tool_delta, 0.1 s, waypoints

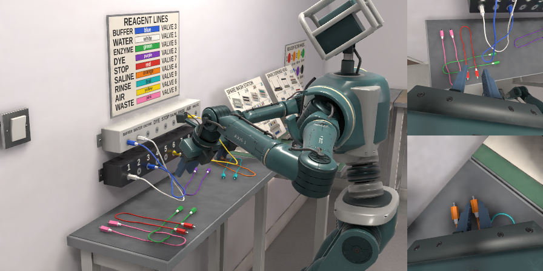R 79 649 2056, -25 84 48, 89 1 45, 15. L -47 476 1370, -40 81 42, 72 -1 69, 31. Base. Camera 1516, 0 26 96, 100 -1 0

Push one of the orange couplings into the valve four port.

R500500500500500500486 B500500500
